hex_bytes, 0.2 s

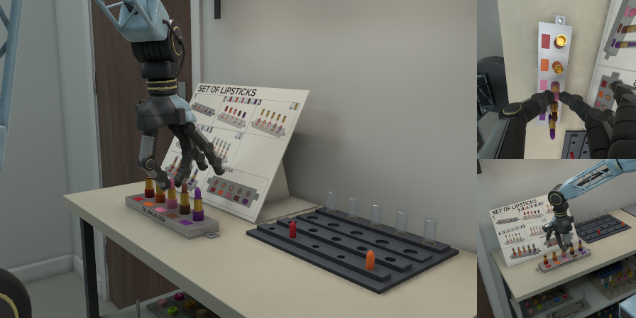R -142 241 946, 6 100 5, 75 -7 65, 8, tips 0 -17 176, 30 105 171, 0 15 179, -30 106 171. Camera 327, 0 21 98, 100 0 0

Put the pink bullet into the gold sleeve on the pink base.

8007FE812800800800F068007DA80D80080080080084380F800800800
